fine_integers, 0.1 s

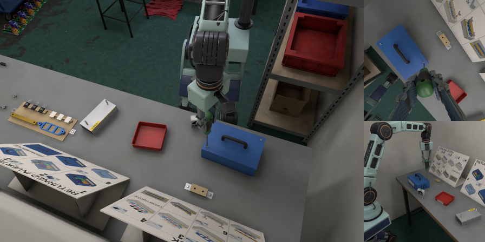R 579 36 244, 0 1 -100, 83 -56 0, 30. Base. Camera 976 63 875, -52 -14 -84, -18 98 -5
57942,3575,24421,-27707,-14644,-74,3043,0,0,0

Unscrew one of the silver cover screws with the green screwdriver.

58137,3538,24221,-23015,-21360,-132,0,-11,-21,1
